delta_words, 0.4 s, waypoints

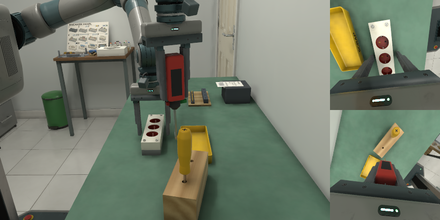R 13 210 629, 1 100 0, -95 1 -30, 42. L -56 412 840, 0 100 0, -100 0 5, 85. Base. Camera 443, -2 37 93, 100 4 0

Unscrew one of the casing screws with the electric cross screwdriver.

R left 20 up 3 away 24 ccw 19 close 10 L down 1 away 8 tipnear 6 B500500500
